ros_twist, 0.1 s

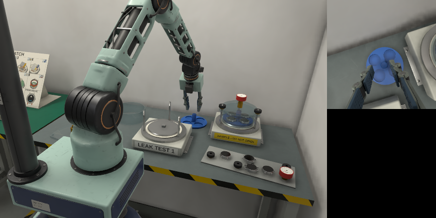R 646 -151 944, 38 -5 -92, -7 -100 2, 43. Base. Camera -475 -323 1437, 87 25 -41, 29 -96 3

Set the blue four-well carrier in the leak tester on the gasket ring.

twist: {linear: {x: 0.026, y: -0.008, z: -0.023}, angular: {x: 0.04, y: -0.01, z: -0.13}}
gripper: {position: 0.043}
cmd_vel: {linear: {x: 0.000, y: 0.000}, angular: {z: 0.00}}
